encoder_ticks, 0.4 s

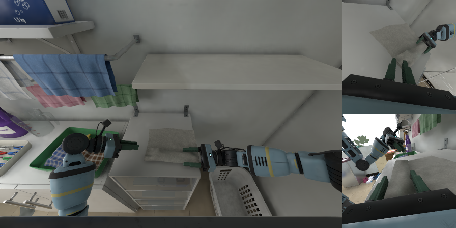R joints 82 46 -112 95 24 44 -150, 402 -67 896, 3 100 0, 100 -3 1, 59. L joints 26 7 9 119 63 -100 152, 433 163 942, 29 -80 -53, -79 -51 34, 16. Torso joints 471. Base. Head 0 43. Camera 153 0 1397, 73 0 -68, 0 -100 0
2984,2570,769,3129,2319,2552,342,59,2341,2126,2156,3400,2769,913,3780,16,471,0,0,2048,2048,2536

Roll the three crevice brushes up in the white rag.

2980,2567,769,3124,2319,2555,345,50,2341,2126,2156,3400,2769,913,3780,16,471,0,0,2048,2047,2536
